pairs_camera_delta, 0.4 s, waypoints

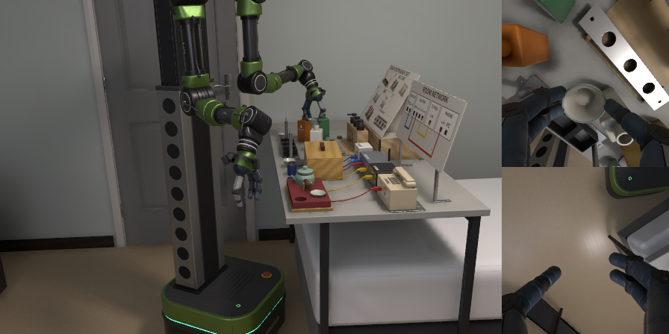R -11 97 1462, 4 95 31, 50 -29 82, 59, tips 0 -39 145, 12 37 146, -12 37 147. L 303 -234 2326, 5 95 32, 66 21 -72, 45, tips 0 31 145, 12 -31 147, -12 -32 147. Base. Camera 654, -4 -95 -31

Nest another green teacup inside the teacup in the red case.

R: position x=+0 y=+0 z=+0 grip=+1 thumb thumb_x=+0 thumb_y=+1 thumb_z=+0 index index_x=+0 index_y=+0 index_z=+0 middle middle_x=+0 middle_y=+0 middle_z=+0 | L: position x=-15 y=-29 z=-121 rotation rx=+0.4 ry=+11.8 rz=+3.9 grip=-14 thumb thumb_x=+0 thumb_y=-10 thumb_z=-2 index index_x=+0 index_y=+9 index_z=-1 middle middle_x=+0 middle_y=+8 middle_z=-2 | base forward=+0 left=+0 turn_left=+0.0
